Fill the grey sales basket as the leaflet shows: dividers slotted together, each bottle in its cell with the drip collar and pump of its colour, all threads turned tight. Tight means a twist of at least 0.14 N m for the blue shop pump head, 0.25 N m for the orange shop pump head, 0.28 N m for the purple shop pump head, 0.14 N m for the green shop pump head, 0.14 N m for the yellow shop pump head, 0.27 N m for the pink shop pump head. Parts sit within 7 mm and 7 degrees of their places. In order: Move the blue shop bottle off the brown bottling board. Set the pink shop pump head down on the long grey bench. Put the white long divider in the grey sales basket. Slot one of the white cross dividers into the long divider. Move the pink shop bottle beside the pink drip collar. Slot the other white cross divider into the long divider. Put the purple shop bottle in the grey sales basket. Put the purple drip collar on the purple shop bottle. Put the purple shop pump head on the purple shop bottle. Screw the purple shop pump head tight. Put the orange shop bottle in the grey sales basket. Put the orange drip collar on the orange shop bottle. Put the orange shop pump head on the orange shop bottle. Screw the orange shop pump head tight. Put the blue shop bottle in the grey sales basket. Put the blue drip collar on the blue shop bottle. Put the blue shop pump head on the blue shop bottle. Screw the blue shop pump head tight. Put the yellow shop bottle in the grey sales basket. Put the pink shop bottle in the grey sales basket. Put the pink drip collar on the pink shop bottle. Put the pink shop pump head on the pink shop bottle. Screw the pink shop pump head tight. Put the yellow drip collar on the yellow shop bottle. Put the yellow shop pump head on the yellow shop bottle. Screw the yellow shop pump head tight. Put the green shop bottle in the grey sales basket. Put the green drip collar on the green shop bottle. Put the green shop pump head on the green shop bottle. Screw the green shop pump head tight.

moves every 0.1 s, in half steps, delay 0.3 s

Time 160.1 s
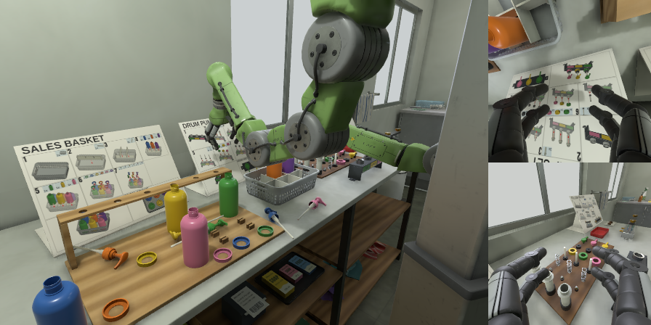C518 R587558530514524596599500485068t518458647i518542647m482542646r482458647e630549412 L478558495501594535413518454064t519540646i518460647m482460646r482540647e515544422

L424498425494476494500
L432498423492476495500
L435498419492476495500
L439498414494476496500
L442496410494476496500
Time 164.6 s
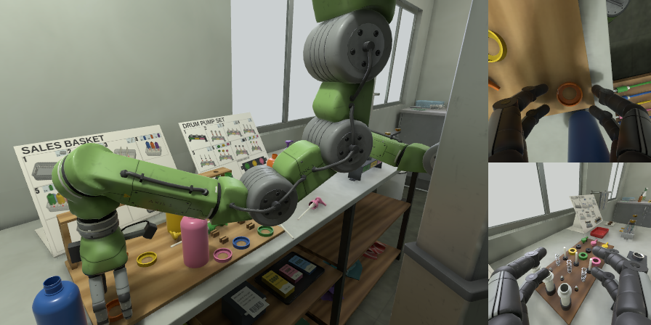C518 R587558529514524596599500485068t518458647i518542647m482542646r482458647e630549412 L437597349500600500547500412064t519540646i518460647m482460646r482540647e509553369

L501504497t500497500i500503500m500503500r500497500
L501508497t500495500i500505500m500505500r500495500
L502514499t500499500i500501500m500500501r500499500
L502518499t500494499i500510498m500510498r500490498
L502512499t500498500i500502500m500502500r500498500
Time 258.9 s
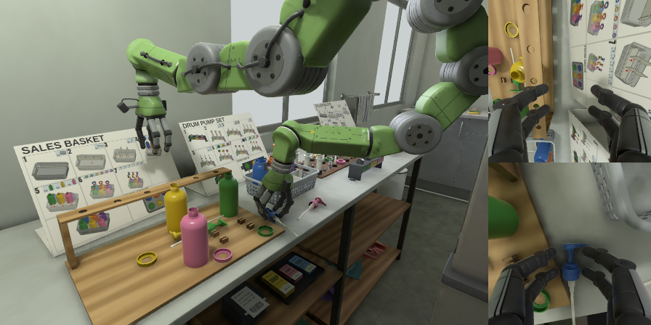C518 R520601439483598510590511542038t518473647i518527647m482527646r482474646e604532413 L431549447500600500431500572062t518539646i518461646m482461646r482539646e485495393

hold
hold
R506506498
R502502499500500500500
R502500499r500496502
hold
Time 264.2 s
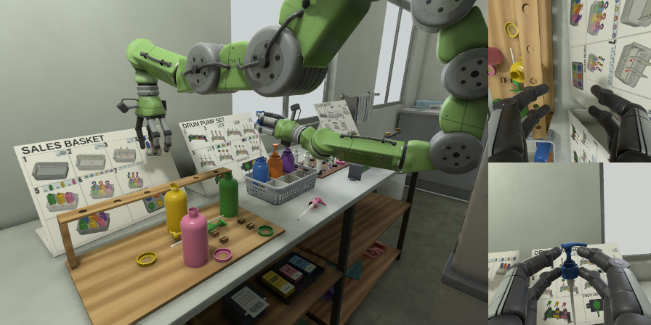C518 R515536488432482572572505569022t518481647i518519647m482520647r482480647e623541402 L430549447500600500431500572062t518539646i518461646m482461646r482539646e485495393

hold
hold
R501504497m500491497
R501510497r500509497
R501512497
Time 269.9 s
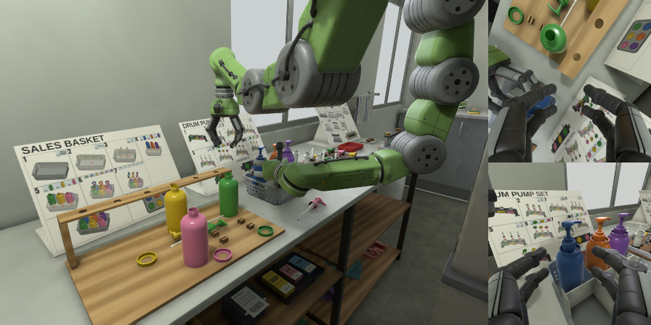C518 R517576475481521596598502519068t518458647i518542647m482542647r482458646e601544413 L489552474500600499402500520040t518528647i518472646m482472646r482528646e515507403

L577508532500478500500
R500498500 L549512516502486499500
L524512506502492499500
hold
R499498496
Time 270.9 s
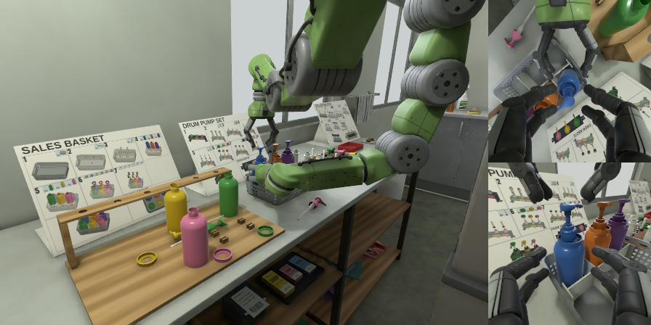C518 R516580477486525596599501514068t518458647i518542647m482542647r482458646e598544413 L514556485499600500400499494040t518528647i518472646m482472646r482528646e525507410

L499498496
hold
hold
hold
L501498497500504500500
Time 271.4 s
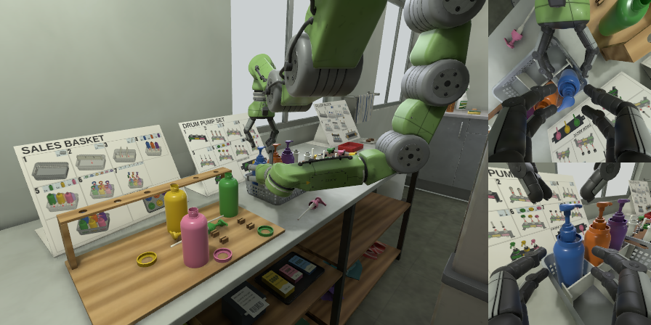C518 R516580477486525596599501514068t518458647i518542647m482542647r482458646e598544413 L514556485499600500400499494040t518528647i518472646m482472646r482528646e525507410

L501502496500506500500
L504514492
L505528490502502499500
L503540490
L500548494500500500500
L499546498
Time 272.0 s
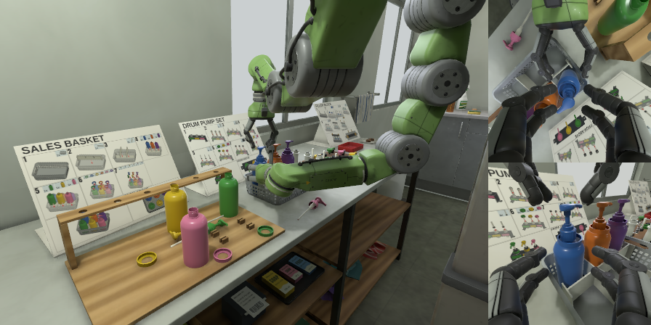C518 R516580477486525596599501514068t518458647i518542647m482542647r482458646e598544413 L514558484500600500400500497040t518528647i518472646m482472646r482528646e525509408

L500538500
L501520497
hold
hold
hold
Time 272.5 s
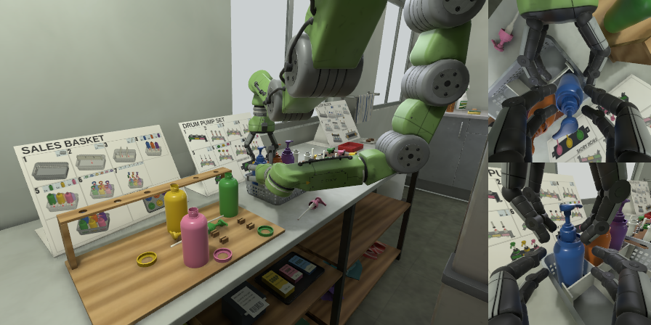C518 R516580478486525596599501514068t518458647i518542647m482542647r482458646e598544413 L514570484500600499400500497040t518528647i518472646m482472646r482528646e525512408

Lt500497500i500502500m500502500r500498500
Lt500495500i500504500m500505500r500495500
Lt500495500i500504500
Lt500495500i500504500m500505500r500496500
Lt500495500i500504500m500505500r500496500
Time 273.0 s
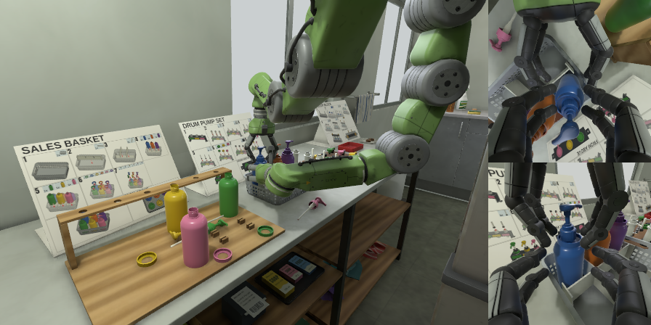C518 R516580477486525596599501514068t518458647i518542647m482542647r482458646e598544413 L514570484500600500400500497036t518526647i518474646m482474646r482526646e525513407

Li500504500r500496500
Lt500497499i500503499m500504499r500496499
Lt500492497i500511496m500512496r500488496
L501500497500498500500t500488494i500518493m500519492r500481492
L504498499500484500500t500490496i500515495m500518493r500482493
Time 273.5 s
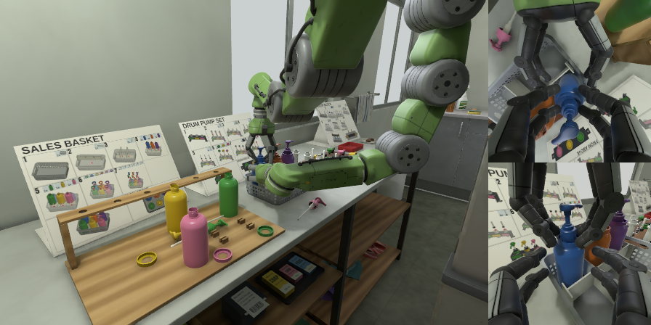C518 R516580477486525596599501514068t518458647i518542647m482542647r482458646e598544413 L514570484500600500400500497024t518519647i518479646m482479647r482522647e525513407

L506498500500468500500t500506503i500493504m500501501r500499501
L509498501500448500500
L511498500500434500500i500488505r500498501
L511500502500428500500
R500500500 L512500504500426500500
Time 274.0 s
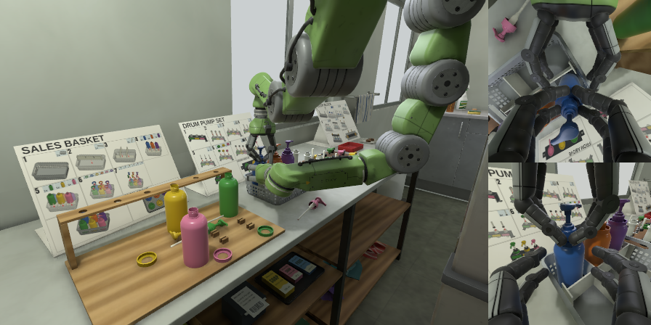C518 R516580477486525596599501514068t518458647i518542647m482542647r482458646e598544413 L515570484500600500404500474014t518516646i518486645m482479647r482521647e526512408

R500502513 L510500505500426500500t500501500r500496500
R501506527502498499500 L508500505500426500500m500503499r500496499
R501508532 L507500508500426500500m500504499r500496499
R498506530500500500500 L507500508500428500500r500496499
R496506529 L504498505502440499500r500496499
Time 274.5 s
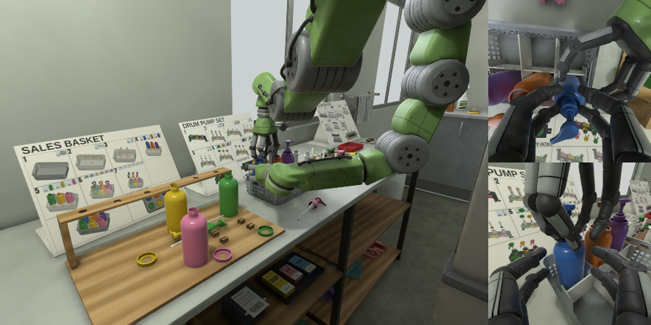C518 R516581481486524596599500514068t518458647i518542647m482542647r482458646e598544413 L518570486500600499443499418022t518519647i518481647m482479647r482520647e527512410

R496506525 L503498503502458499500m500505499
R498502511 L502500499500478500500r500495499
hold
Lm500506498r500495498
hold
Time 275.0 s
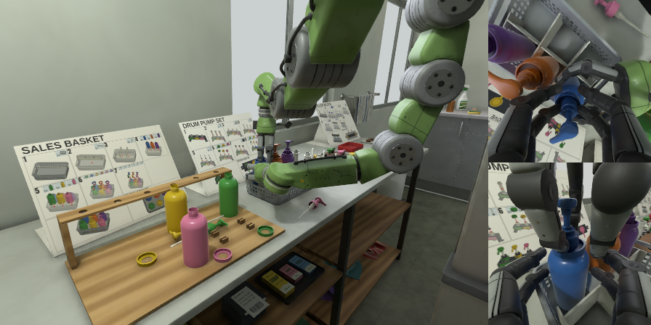C518 R515583488486524596599500514068t518458647i518542647m482542647r482458646e596544414 L519570488500600499487499401022t518519647i518481647m482479647r482520647e527511411

Lm500507498r500495498
hold
Lr500494498
L499500496m500507498
Rr500500501
Lr500494498
L499498498m500508498r500493498
hold
Rt500506500i500494500m500494500r500505500
Rt500511500i500489500m500489500r500511499
Rt500511500i500489500m500489500r500511499 Lr500492498
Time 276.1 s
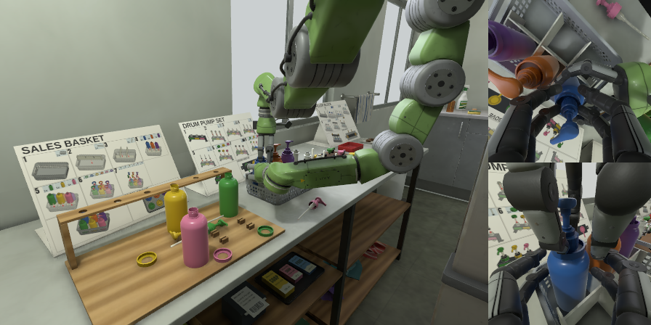C518 R515583488486524596599500515068t518458647i518542647m482542647r482458647e596544414 L519570488500600499487499401022t518519647i518481647m482480647r482520647e527511411

Rt500503499i500494499m500494499r500506499 Lm500508497
Rt500512497i500481495m500479495r500522495 Lm500509497
Rt500524492i500466487m500463487r500538487
Rt500529489i500461483m500457482r500545482 Lr500491498
Rt500528490i500463485m500458483
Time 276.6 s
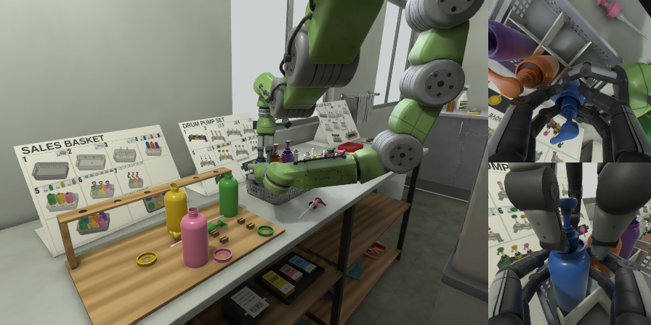C518 R515583488486524596599500514048t518467646i518531646m482534646r482464647e596544414 L519570488500600499487499401022t518519647i518481647m482480646r482521647e527510411

Rt500526491i500465486m500459484r500543484 L499500496500512500500
Rt500525492i500466486m500461485r500540485 L497500492500532500500
Rt500524492i500467487m500462486r500540486 L496500489502556499500r500489497
Rr500539486 L495500485502580499500
Rt499523493i500468488 L491500486500594500500m500509498
L489500487500600500500r500489497
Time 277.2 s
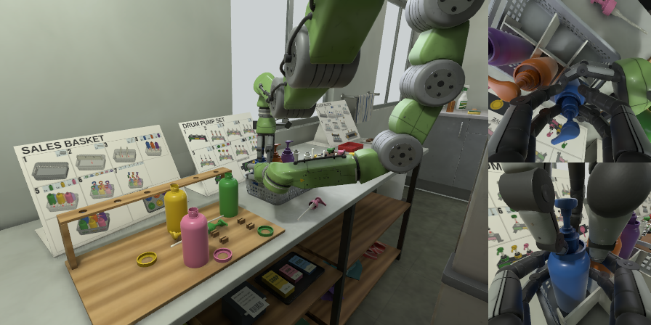C518 R515583488486524596599500514046t519468645i518530646m482534646r482464646e596544414 L519570487500600499471499404022t518519647i518481647m482481646r482521647e527512410

Rm500463486 L488500490500602500500
L487500492500602500500r500489497
L485500495500600500500
L484500497500600500500r500488496
L485500499500600500500m500510497
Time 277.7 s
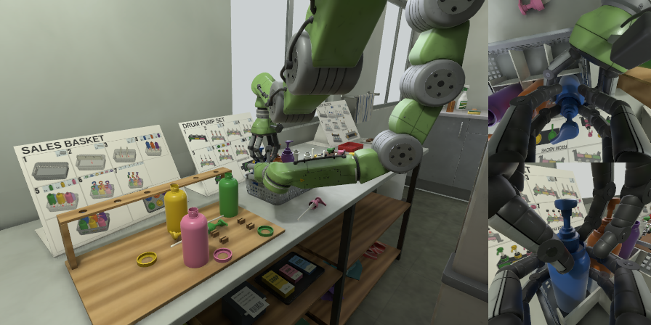C518 R515583488486524596599500514046t519468645i518530646m482534646r482464646e596544414 L516570484500600500407500463022t518519647i518481647m482480647r482520647e526513408

L486500503503600501500
L488500507503600501500
L488500509500600500500
L491498510500600500500m500511496
L493498511503598501500m500512496
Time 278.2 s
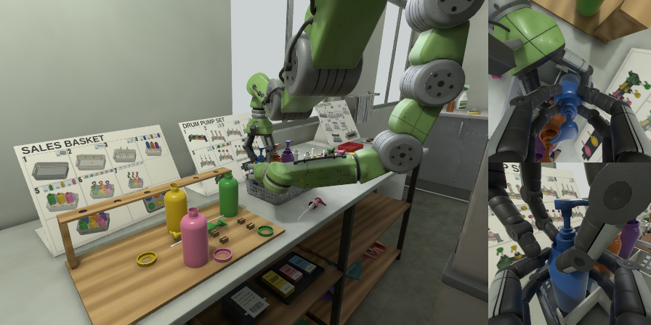C518 R515583488486524596599501514046t519468645i518530646m482534646r482465646e596544414 L513570484500600500411500545022t518519647i518481647m482480647r482519647e524511408

L496500512503598501500
L500498513500600500500
L503498514500600500500
L505500513503598501500m500513496
L506498511502598499500
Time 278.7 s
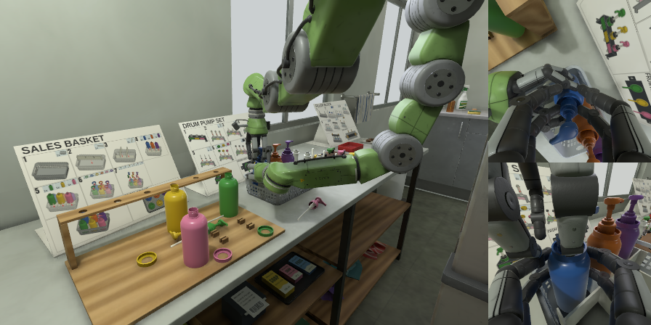C518 R515583488486524596599501514046t519468645i518530646m482534646r482465646e596544414 L510571488500600501494499600022t518519647i518481647m482479647r482519647e523505412

L510498509502598499500
L512498509502598499500
Re498502501 L513498506502598499500m500514495e504474511
L513498502503600501500
L515498499503600501500m500514495e508498505
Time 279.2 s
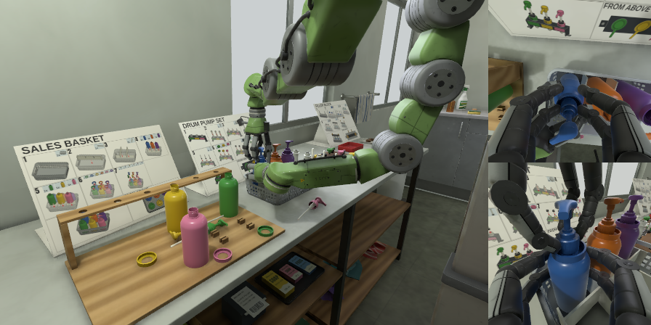C518 R515583488486524596599500514046t519468645i518530646m482534646r482465646e596544414 L512571492501600500577499563022t518519647i518481647m482479647r482519647e523499416

L514500497500586500500m500514495e506500504
L511498496500566500500
L506498498500544500500r500488496
L501498497m500514495
hold
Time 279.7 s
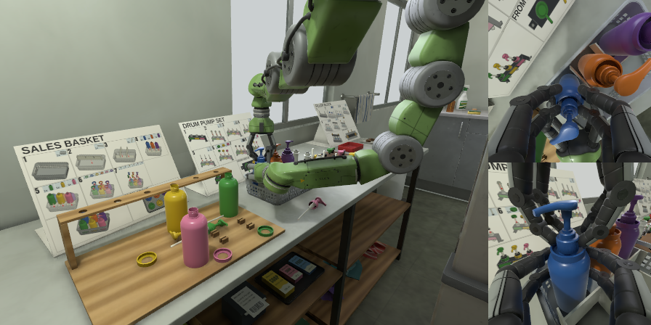C518 R515583488486524596599500514046t519468645i518530646m482534646r482465646e596545414 L516571493501600500598499481022t518519647i518481647m482480646r482520647e525497417

Lr500487496
hold
Lt500504500i500495500m500509496r500492497
hold
L501498497i500496500m500508497r500493497
Lm500507497r500493497
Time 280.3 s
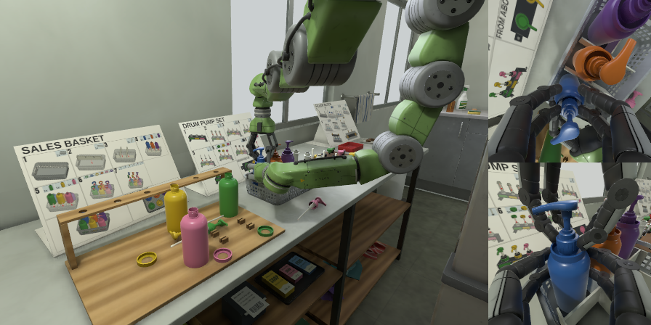C518 R515583488486524596599500514046t519468645i518530646m482534646r482465646e596545414 L516571493501600500595499468022t518519647i518481647m482481646r482520647e525496417

Lm500506497
Lm500505498r500494498
L501490496m500505498
L500474494m500504498r500495498
L498456490m500504498r500496498
L496444478m500503499
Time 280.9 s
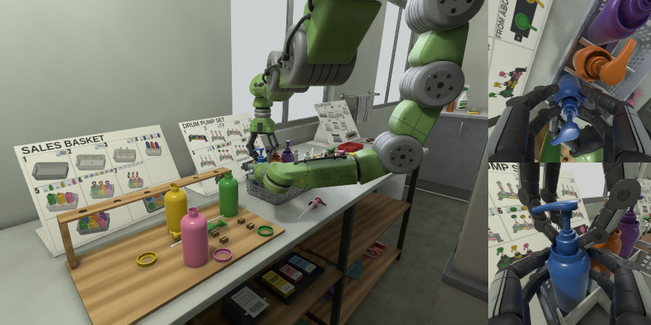C518 R515583488486524596599500514046t519468645i518530646m482534646r482465646e596545414 L516571493501600500595499468031t518523647i518477647m482480646r482521646e525496417

L496446472m500496502r500504501
L495452474m500495502r500506502
L497466480497490499500m500496501r500506502
L498486490497470499500
L501498496498444501500
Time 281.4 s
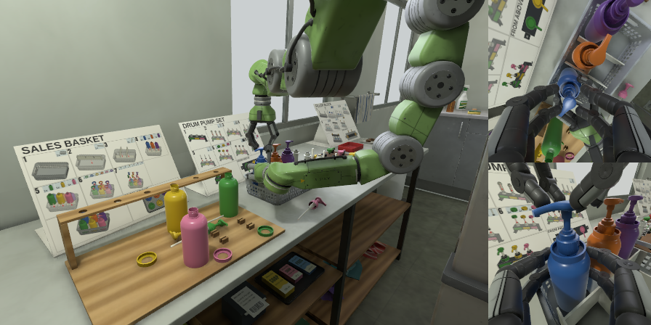C518 R515583488486524596599500515046t519468645i518530646m482534646r482465646e596545414 L515557488501600501595500468031t518523647i518476647m482479646r482520645e525495411

L501500497498418501500
L501500497498406501500
L501498497499402498500
L501498497500400500500
L501498496498400501500
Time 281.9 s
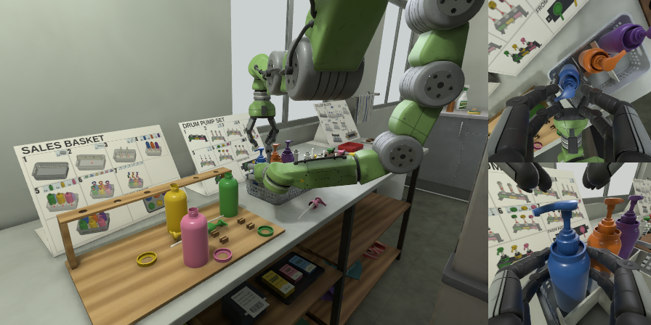C518 R515583488486524596599500514046t519468645i518530646m482534646r482465646e596545414 L515556487501600500596499527031t518523647i518476647m482476647r482523646e525497411

L501498497498402501500
L499500498500400500500
L499500498500400500500
L501500497498400501500
L501498497498402501500
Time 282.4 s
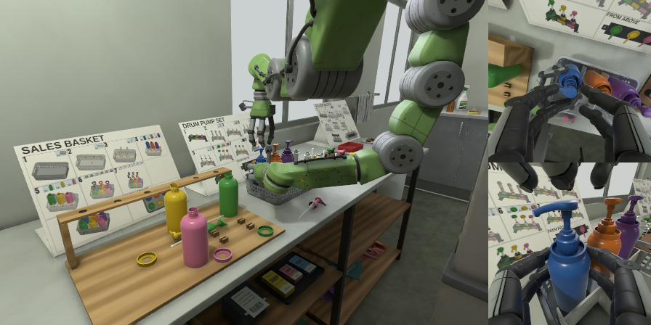C518 R515583488486524596599500514046t519468645i518530646m482534646r482465646e596545414 L515556487501600500534499594031t518523647i518476647m482476647r482523646e525501411

L501498497500400500500
Rt500522493m501463486r501538486 L499498498500400500500
Rm501463486r501538486 L501498496499402498500
Rm501463486r501538486 L501498496500402500500
L499500498498400501500
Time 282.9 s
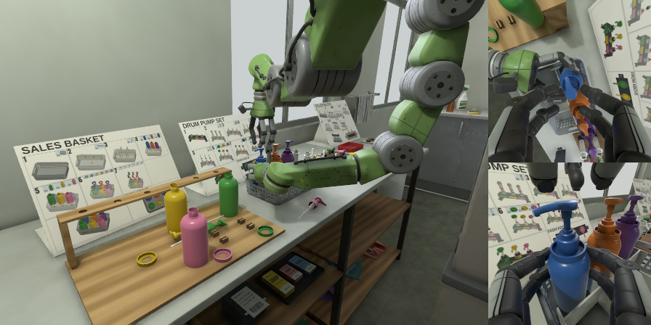C518 R515583488486524596599500514046t519468645i518530646m482534646r482465646e596545414 L515556487501600500443500582031t518523647i518476647m482476647r482523646e525504411

L501498497497400499500
L499498498500402500500
L499500498500412500500
L501498497500432500500
L501506497500458500500
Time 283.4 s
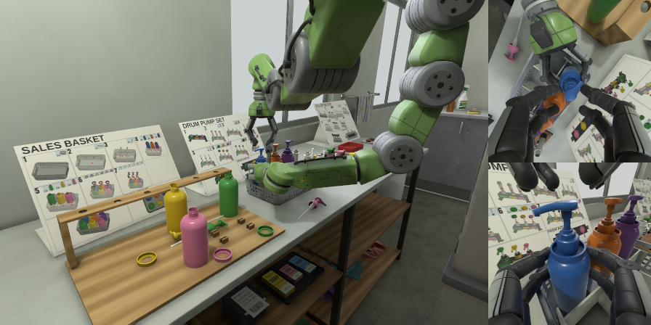C518 R515583488486524596599500514046t519468645i518530646m482534646r482465646e596545414 L515556487501600500400501502031t518523647i518476647m482476647r482523646e525507412

L501526497500482500500
L501538497
L501540496
L499530496
L499514498
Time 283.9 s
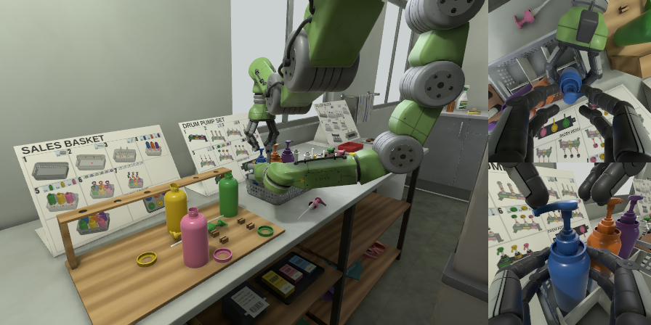C518 R515583488486524596599500514046t519468645i518530646m482534646r482465646e596545414 L515561487501600500405501467031t518523647i518476647m482476647r482523646e525509411

Ri501468489m501462486r501539486 Lt500501500
L501498497
hold
L499498496500504500500t500495500i500506500m500505500r500496500
L499498496500514500500
Ri501468488m501463486r501538486 L499498498500528500500t500495500m500505500r500496500
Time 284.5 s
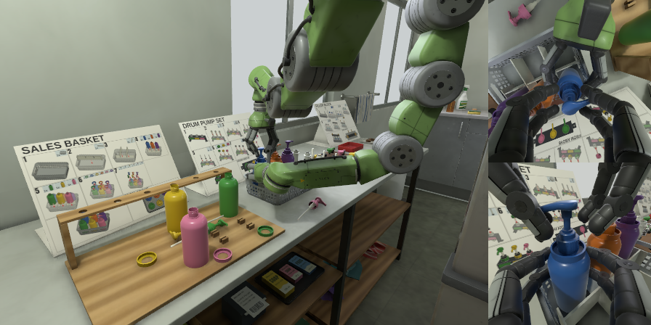C518 R515583488486524596599500514046t519468645i518530646m482534646r482465646e596545414 L515565487501600500405501468031t519524647i518476647m482476647r482523646e525510411

Ri501468488m501463486r501538486 L499498498500540500500t500495500i500506500m500505500r500496500
Ri501469488m501463486r501538486 L499498498500546500500t500495500i500506500m500505500r500496500
Ri501469488m501463486r501538486 L499500496500548500500t500495500i500506500m500505500r500496500
Ri501469488m501463486r501538486 L497500497500558500500t500495500i500506500m500505500r500495500
Ri501468488m501463486r501538486 L497500499500576500500t500495500i500506500m500505500r500496500
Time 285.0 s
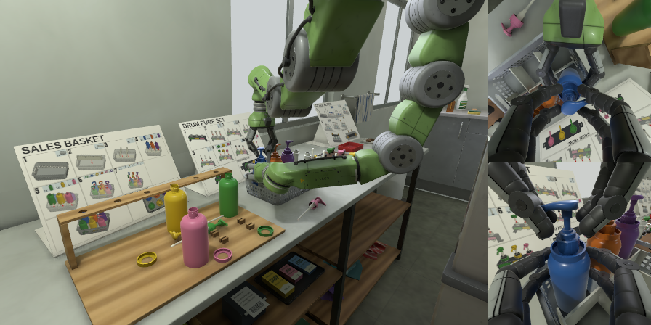C518 R515583488486524596599500514046t519468645i518530646m482534646r482465646e596545414 L515565487501600500400501491018t519517647i518484647m482482647r482518646e525510411

Rt499522494i501468489m501463486r501538487 L497500499502588499500t500495500i500506500m500505500r500495500
Ri501468489m501463486r501538487 L497500499502592499500t500495500i500506500m500505500r500495500
Ri501468488m501463486r501538486 L498498501500592500500t500495500m500505500r500495500
Ri501469488m501463486r501538486 L501498502500592500500t500495500m500505500r500495500
Ri501469489m501464487r501538487 L501498502500592500500m500505500r500495500
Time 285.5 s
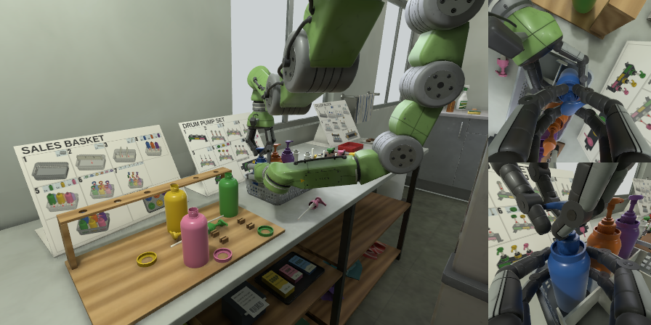C518 R515583488486524596599500514046t519468645i518530646m482534646r482465646e596545414 L514565487501600500413501549003t519510647i518491647m482489647r482513646e525509411

Ri501469489m501464487r501537487 L500500500500594500500t499498499i500503499m500501500r500498500
Rt500521494i501469489m501464487r501537487 L501500502502594499500t499495497i500508496m500506497r500495497
Ri501469489m501464487r501537487 L501500502502594499500t500495498i500507497r500495498
Ri501470489m501464487r501537487 L502498499502592499500t500494498i500508497r500495498
Ri501470489m501464487r501537487 L502498499503592501500t500490496i500514493m500512494r500488495
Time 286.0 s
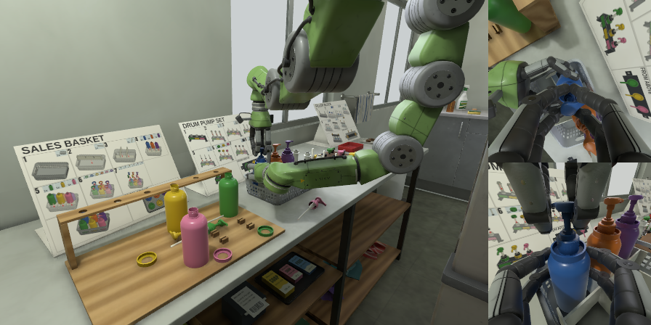C518 R515583488486524596599501514046t518468646i518530646m482534646r482465646e596545414 L513565488500600499491501600000t519506647i518493648m482494647r482508647e524505413

Ri501470489m501464487r501537487 L503500501501592502500t500480488i500529482m500527484r500473484
Ri502470489m501464487r501537487 L503500501500594500500t500471481i500541469m500538472r500462472
Ri502470489m501464487r502537487 L504498499500594500500t500471480i500541468m500539470r500462471
Ri502470489m502464487r502537487 L504498499502592499500m500538471
Ri502470489m502464487r502537487 L504500499502582499500r500463472
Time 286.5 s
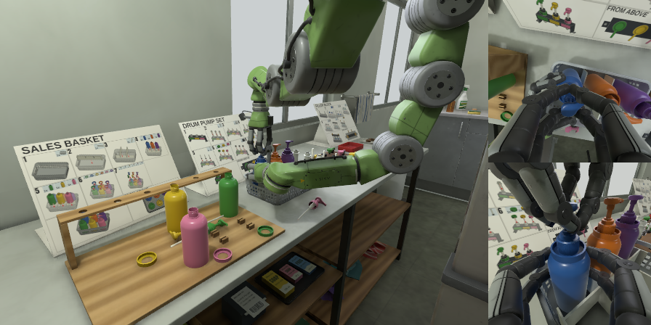C518 R515583488486524596599500514046t519468646i518530646m482534646r482465646e596545414 L514565489500600500571501570000t519504646i518494647m482496646r482506646e525502413

Rt499521494i502470489m502464487r502537487 L503500497500564500500t499475484i500540472m500534475r500466476
Ri502470489m502464487r502537487 L503500497500540500500t499478487i500537476m500531479r500469480
Ri502470489m502464487r502537487 L501500497500518500500t499475484i500540472m500534475r500466476
Ri502470489m502464487r502537487 L501500496t499473481i500543467m500537471r500463472
Ri502470490m502464487r502537487 Lt499473482
